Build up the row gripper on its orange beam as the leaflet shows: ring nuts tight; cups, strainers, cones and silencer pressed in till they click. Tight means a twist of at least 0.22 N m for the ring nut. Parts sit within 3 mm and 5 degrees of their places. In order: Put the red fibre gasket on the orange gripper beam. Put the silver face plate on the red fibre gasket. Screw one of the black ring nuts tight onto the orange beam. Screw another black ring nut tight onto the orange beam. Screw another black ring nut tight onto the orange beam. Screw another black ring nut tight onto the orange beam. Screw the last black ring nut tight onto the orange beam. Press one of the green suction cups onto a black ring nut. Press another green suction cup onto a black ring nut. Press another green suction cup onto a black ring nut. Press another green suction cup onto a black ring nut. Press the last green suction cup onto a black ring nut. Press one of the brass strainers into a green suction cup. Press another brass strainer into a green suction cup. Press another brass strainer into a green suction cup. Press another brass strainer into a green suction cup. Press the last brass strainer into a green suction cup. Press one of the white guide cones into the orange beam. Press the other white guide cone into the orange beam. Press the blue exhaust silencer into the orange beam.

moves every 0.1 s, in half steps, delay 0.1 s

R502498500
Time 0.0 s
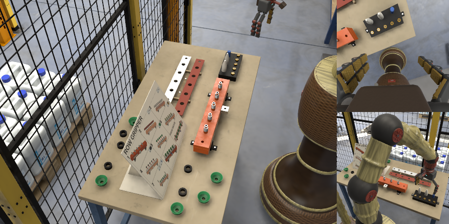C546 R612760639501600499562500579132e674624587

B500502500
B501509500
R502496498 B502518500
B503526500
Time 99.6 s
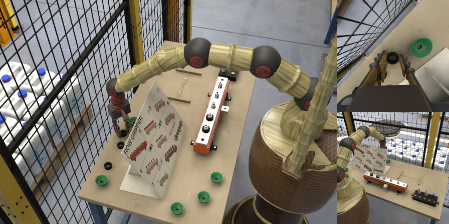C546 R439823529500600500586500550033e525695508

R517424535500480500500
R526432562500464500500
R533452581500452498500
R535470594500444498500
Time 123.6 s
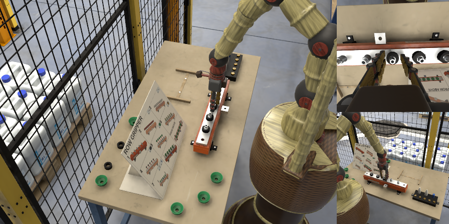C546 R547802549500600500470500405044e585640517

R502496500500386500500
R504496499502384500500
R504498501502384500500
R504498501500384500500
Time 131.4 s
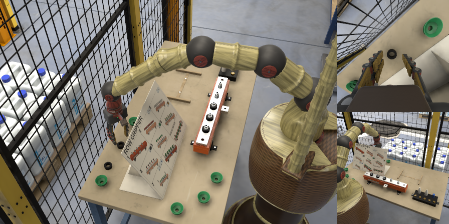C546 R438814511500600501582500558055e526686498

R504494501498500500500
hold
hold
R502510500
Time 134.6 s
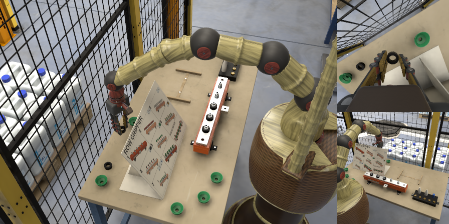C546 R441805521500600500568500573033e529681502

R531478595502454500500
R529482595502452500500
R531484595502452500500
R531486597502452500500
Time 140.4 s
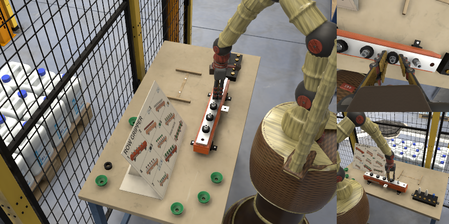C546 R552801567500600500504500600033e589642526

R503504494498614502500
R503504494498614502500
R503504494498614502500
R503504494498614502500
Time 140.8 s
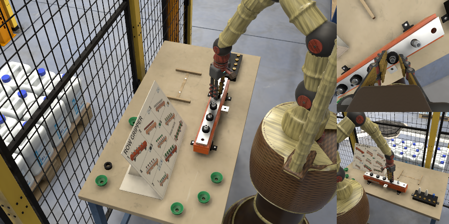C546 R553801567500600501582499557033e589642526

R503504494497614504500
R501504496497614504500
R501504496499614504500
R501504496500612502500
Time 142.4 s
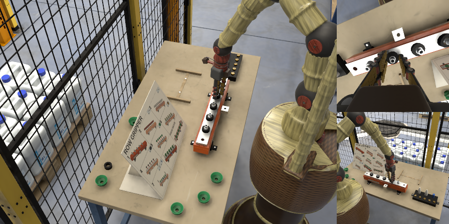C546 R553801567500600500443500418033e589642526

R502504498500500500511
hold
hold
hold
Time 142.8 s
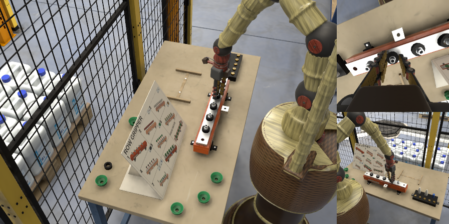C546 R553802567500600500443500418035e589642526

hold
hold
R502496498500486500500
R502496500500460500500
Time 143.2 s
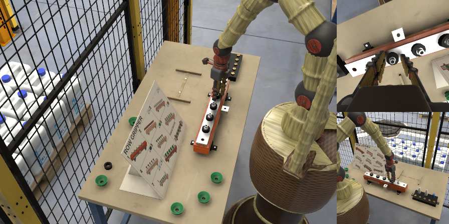C546 R553802566500600500443500418044e588642526

R500496500500432500500
R502496500500408500500
R502496498500394498500
R502496498502388498500
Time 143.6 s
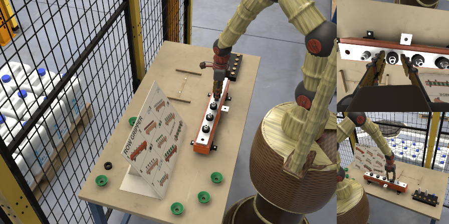C546 R553802567500600500494500400044e588642526

R502498498500388500500
R502498500500388500500
R502496500500388500500
R502496500500388500500
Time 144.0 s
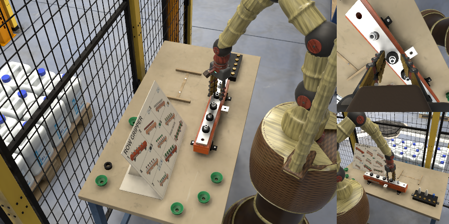C546 R553802567500600500569500427044e588642526

R502496498500390500500
R502498500502390498500
R502498498502388498500
R502496498500388500500
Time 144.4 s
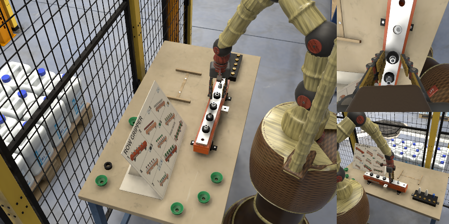C546 R553802567500600500600500499044e588642526

R502496500500390500500
R502496500500390500500
R502498500500388498500
R502496500502388498500
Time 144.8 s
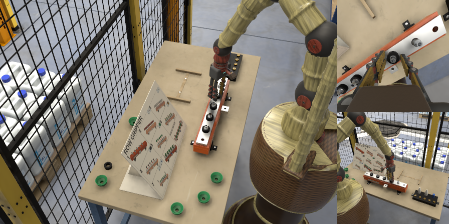C546 R553802567500600500570500572044e589642526

R502496498502388500500
R502496498500388500500
R502498498500390500500
R502498500500390500500
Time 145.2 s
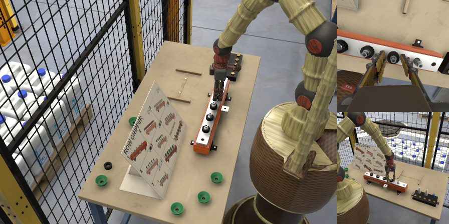C546 R553802567500600500495500600044e589642526

R502498498502388498500
R502496500502388498500
R502496498500388500500
R502496500500390500500
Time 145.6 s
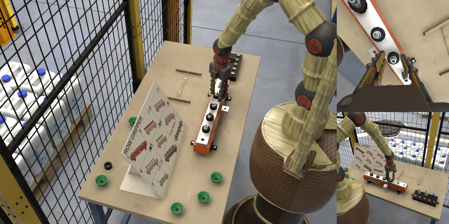C546 R553802567500600500424500565044e588642526

R502496498502390500500
R500496498502388500500
R500496498500398500500
R502498500500416498500
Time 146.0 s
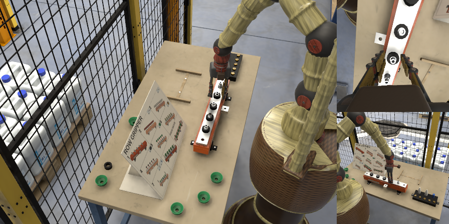C546 R553802566500600500400500491044e589642526

R502498500500444500478
R502498498500474500500
hold
hold
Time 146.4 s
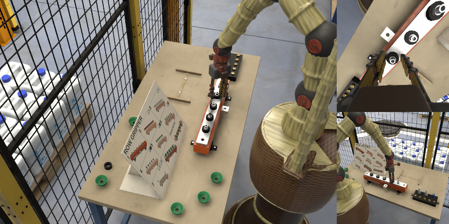C546 R553802566500600500409500458044e589642526

hold
hold
hold
hold
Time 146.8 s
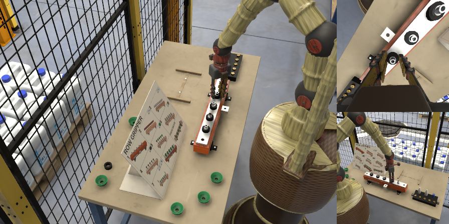C546 R553802566500600500409500458033e589642526

hold
hold
R502496500500514500500
R502496500500540500500
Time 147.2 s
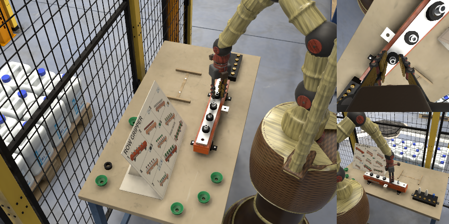C546 R553802566500600500409500459033e589642526

R502496500500568502500
R502496500500592502500
R502496500500606502500
R502496500500612502500
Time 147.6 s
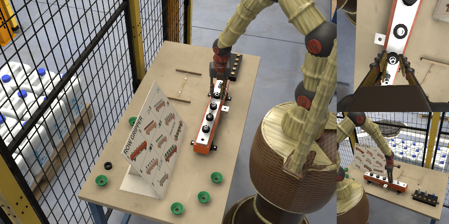C546 R552802566500600500401500512032e589642526

R504496501500612502500
R504496499500612502500
R504496499500612502500
R506496499500612502500
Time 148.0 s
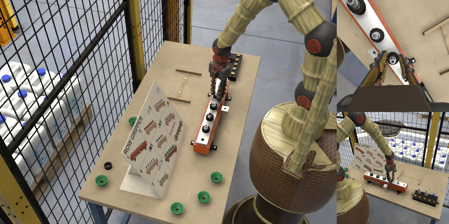C546 R552802567500600500440500580032e588642526

R506496499500612502500
R506496497500612500500
R506496497500610500500
R505496497500610500500
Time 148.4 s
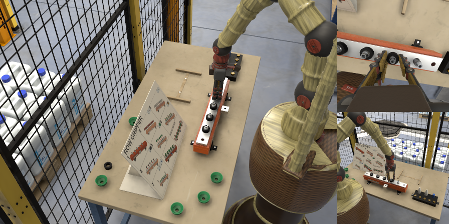C546 R552802567500600500517500598032e589642526

R505496495498612500500
R505496495498612502500
R505496495498612502500
R505496495498612502500
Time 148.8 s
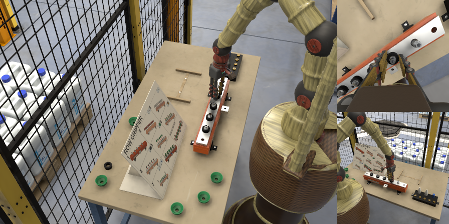C546 R552802567500600501583499555032e589642526

R503496494498612502500
R503496494498612502500
R503496494499612504500
R501496494499612504500
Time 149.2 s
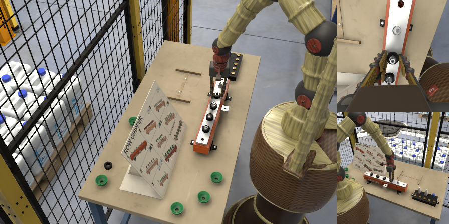C546 R553802567501600500599499488032e588642526

R501496494499610504500
R501496494500610502500
R499496494500612502500
R499496496500612502500
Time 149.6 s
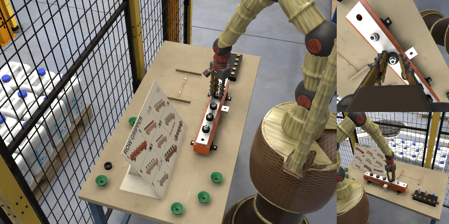C546 R553802567501600500551499414032e588642526

R499496496500612502500
R499496496500612502500
R498496498500602502500
R498496498502584502500
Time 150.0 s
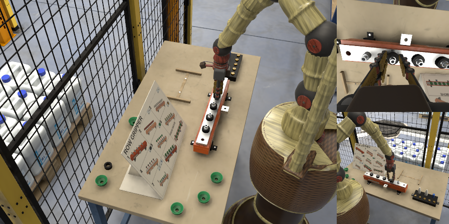C546 R553802567501600500473500404032e588642526

R500496498502556502500
R500496498500526502500
hold
hold
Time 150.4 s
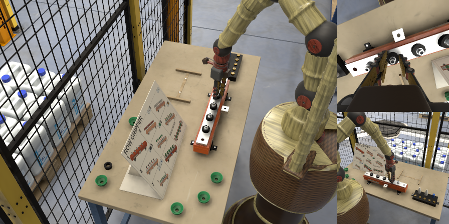C546 R553802566500600500443500418032e588642526

R500496500500500502511
hold
hold
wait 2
R502498498500500500500
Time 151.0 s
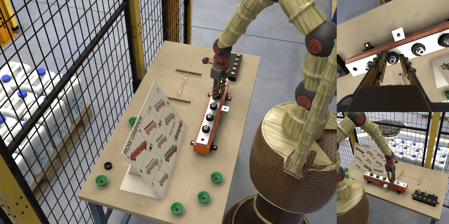C546 R553802567500600500442500418041e589642526

R502498498500496500500
R502498498500472500500
R502496498500446500500
R502496498500418500500
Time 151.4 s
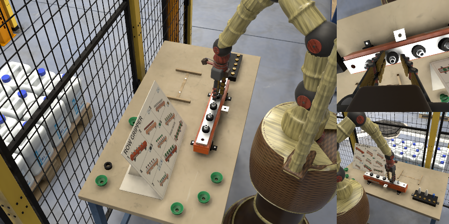C546 R553802567500600500454500411044e588642526

R502498498500398500500
R502498498500390500500
R502498500502390498500
R502496500502390498500
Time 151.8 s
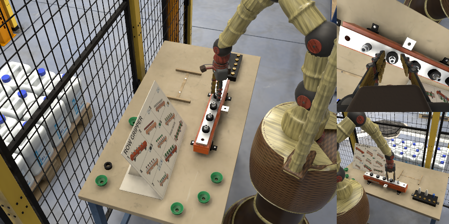C546 R553802566500600500524500403044e589642526

R502496498500388500500
R502496498500388500500
R502498500500388500500
R502498500500388498500
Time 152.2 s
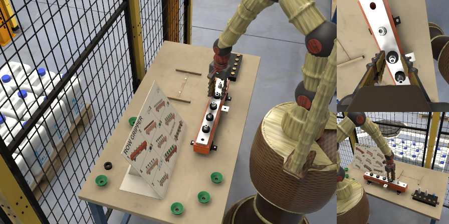C546 R553802566500600500587500451044e589642526

R502498500500390498500
R502496498500390500500
R502496498500388500500
R502496498502388500500
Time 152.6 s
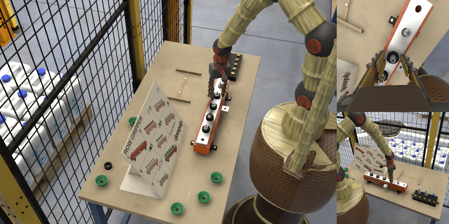C546 R553802566500600500596500529044e588642526

R502498500502388500500
R502498500500390498500
R502498500500390498500
R500498498500388500500
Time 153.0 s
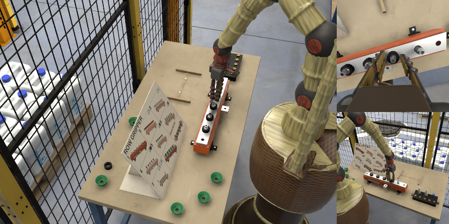C546 R553802567500600500545500589044e588642526

R502498498500388500500
R502496498502388500500
R502496500502388500500
R502496498502390500500
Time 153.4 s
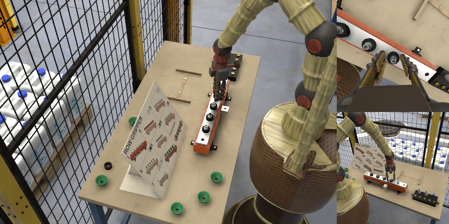C546 R553802566500600500465500594044e588642526

R502498500500390498500
R502498500500388498500
R502496500500388500500
R502496498500390500500
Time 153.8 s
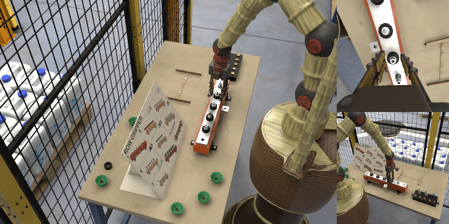C546 R552802567500600500408500540044e588642526

R502496498502392500500
R502498498502406500500
R502498498500428500479
R502498500500460500500
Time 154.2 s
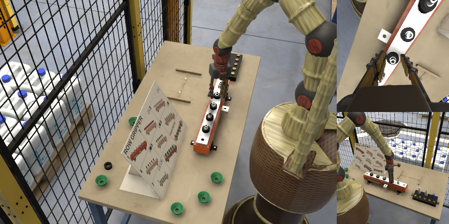C546 R553802566500600500405500469044e589642526

R502496500500486500500
R502496498500498500500
hold
hold
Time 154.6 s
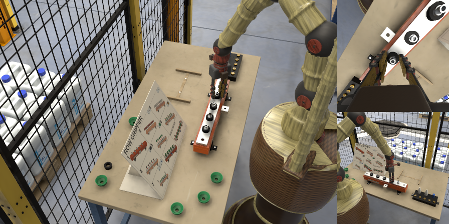C546 R553802567500600500409500458034e589642526

hold
hold
R502498500500504500500
R502498500500526500500
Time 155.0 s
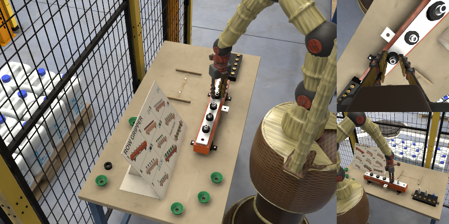C546 R553802567500600500409500458034e589642526

R502498500500554500500
R502498500500584500500
R502498500500602502500
R502498500500610502500
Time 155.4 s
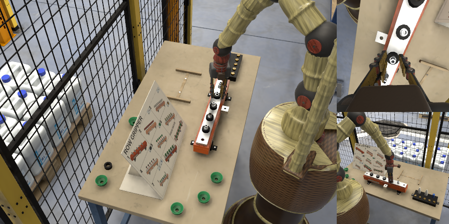C546 R553802566500600500400500503033e588642526

R502498498500610502500
R502498498500612502500
R504498499500612502500
R504498499500612502500
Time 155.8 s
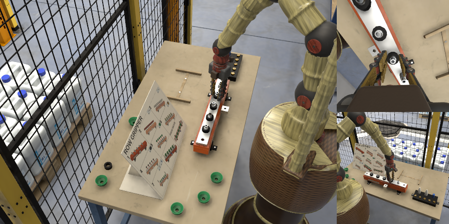C546 R552802567500600500425500567033e588642526

R504498499500612502500
R504498499500612502500
R505498497500612502500
R505498497500612502500
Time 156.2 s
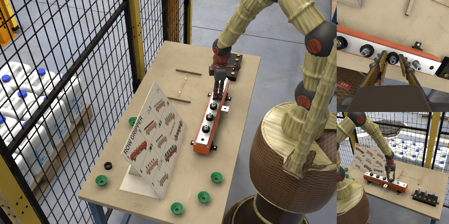C546 R552802567500600500507500600033e588642526

R505498497500610502500
R505498497498610502500
R505498497498612500500
R503498496498612500500
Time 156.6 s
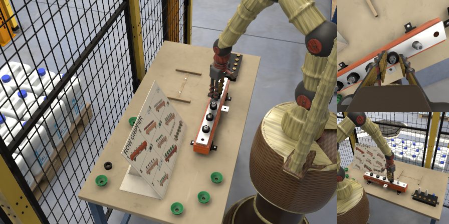C546 R553802567500600500577500564033e589642526

R503498496498612502500
R503498496500612502500
R503498496500612502500
R503498496498612502500
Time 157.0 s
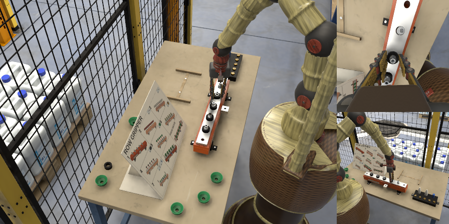C546 R553802567501600501599499488032e588642526

R503498496497612504500
R503498496499612504500
R503498496500612502500
R503498496500612502500
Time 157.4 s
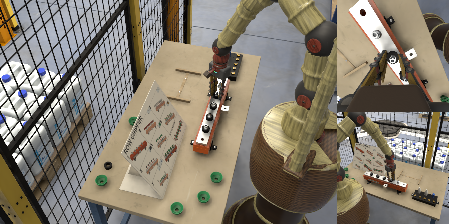C546 R553802567501600500559499420032e588642526

R503498496500612502500
R503498496502610502500
R503498496502608502500
R503498496502594502500
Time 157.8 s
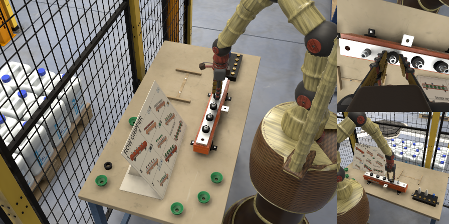C546 R553802567501600500483500401032e588642526

R503498496502574502500
R503498496500542502500
hold
R503498496500502500500
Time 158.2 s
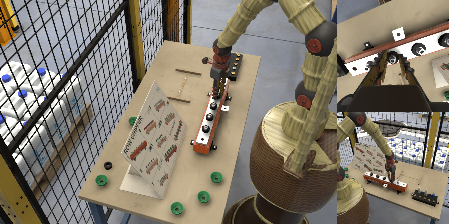C546 R553802567500600500442500418032e588642526

hold
hold
R503498496500498500511
hold
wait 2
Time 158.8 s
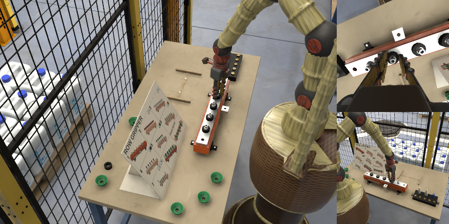C546 R553802567500600500442500418032e588642526

hold
hold
R502496500500496500500
R502496500500472500500
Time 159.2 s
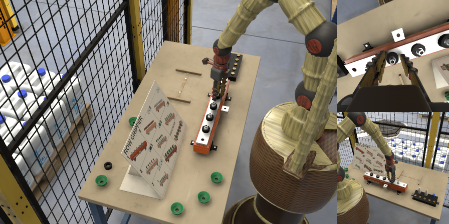C546 R553802566500600500443500418044e588642526

R502496500502444500500
R502498498502414500500
R502498498500394500500
R500496500500386500500
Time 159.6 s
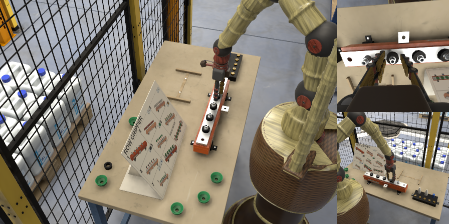C546 R553802566500600500476500403044e588642526

R500496500500386500500
R502498498500384498500
R502498498502384498500
R502498500500384500500
